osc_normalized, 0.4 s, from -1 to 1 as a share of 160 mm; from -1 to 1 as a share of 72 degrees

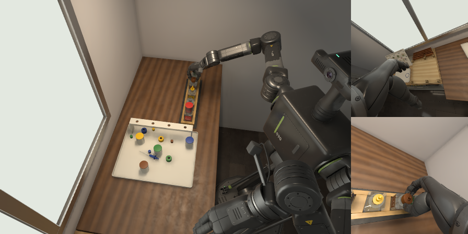R 197 -689 129, 0 0 -100, 62 -78 0, 24, tips 14 26 125, 24 64 126, 7 65 125, -10 41 57, -22 41 51. L 477 234 561, 0 0 -100, -100 0 0, 96, tips 15 12 123, 21 -106 124, 4 -106 125, -13 -107 122, -28 -104 102. Base. Camera 618 339 1154, -17 -59 -79, -96 28 0

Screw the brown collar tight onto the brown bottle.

[-0.001, -0.004, -0.003, 0.002, 0.000, -0.593, 0.80, 0.008, -0.005, 0.002, 0.000, 0.000, 0.000, 0.000, 0.000, 0.000, 0.000, 0.007, -0.003, 0.000, 0.000, 0.000, 0.000, 0.000, 0.000, 0.000, 0.000, 0.000, -1.00, 0.000, 0.000, 0.000, 0.000, 0.000, 0.000, 0.000, 0.000, 0.000, 0.000, 0.000, 0.000, 0.000, 0.000, 0.000, 0.000, 0.000, 0.000]
